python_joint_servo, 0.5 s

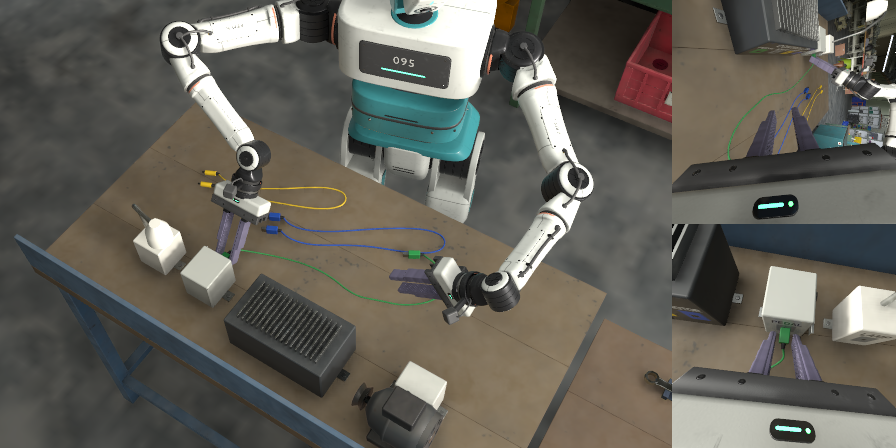R joints 98 58 -124 116 -138 60 -86, 524 -315 47, 54 -15 -83, -27 -96 0, 30. L joints 68 33 -64 58 123 -87 3, 534 105 141, -22 -79 -57, -15 -55 82, 30. Torso joints 380. Base. Camera 1412 267 1607, -55 -19 -82, -30 95 -2
right.servo_j([1.705, 1.007, -2.165, 2.023, -2.404, 1.045, -1.506])
right.gripper.move(0.030)
left.servo_j([1.189, 0.578, -1.124, 1.007, 2.139, -1.514, 0.060])
left.gripper.move(0.030)
torso.move(0.380)
base.move(0.000, 0.000, 0.000)

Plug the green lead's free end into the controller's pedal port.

right.servo_j([1.770, 0.993, -2.103, 2.159, -2.286, 1.207, -1.426])
left.servo_j([1.189, 0.578, -1.124, 1.004, 2.139, -1.515, 0.058])
